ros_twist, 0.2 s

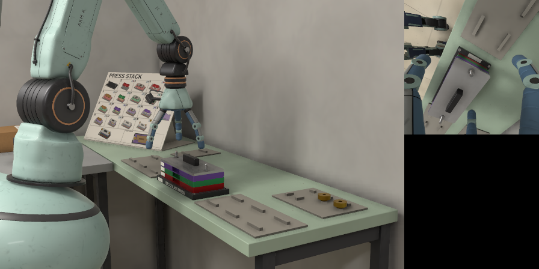R 343 -13 109, 0 1 -100, 92 -39 0, 142, tips 0 -81 147, 69 40 147, -69 40 147. Base. Camera -693 -953 374, 76 62 -17, 63 -78 -2

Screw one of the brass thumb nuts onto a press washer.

twist: {linear: {x: 0.017, y: -0.140, z: 0.000}, angular: {x: 0.00, y: 0.00, z: 0.09}}
gripper: {position: 0.122}
thumb: {thumb_x: 0.000, thumb_y: 0.034, thumb_z: 0.000}
index: {index_x: -0.031, index_y: -0.018, index_z: 0.001}
middle: {middle_x: 0.027, middle_y: -0.013, middle_z: -0.001}
cmd_vel: {linear: {x: 0.000, y: 0.000}, angular: {z: 0.00}}
